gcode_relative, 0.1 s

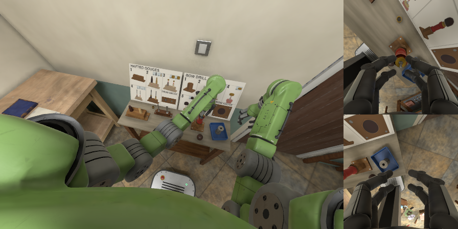R 494 -319 234, 0 0 -100, -24 -97 0, 32, tips 19 -24 146, 18 24 147, -18 24 146, -18 -24 147. L 529 -84 184, 0 0 -100, 76 -65 0, 18, tips 18 17 147, 18 -17 147, -18 -18 147, -18 17 147. Base. Camera 101 14 806, 51 13 -85, 24 -97 0

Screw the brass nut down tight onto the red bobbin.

T1 G91 G1 X2.2 Y12.8 Z-1.6 A0.0 B0.0 C0.0 S31.8
T2 G91 G1 X-1.5 Y13.0 Z12.4 A0.0 B-0.1 C1.2 S17.9
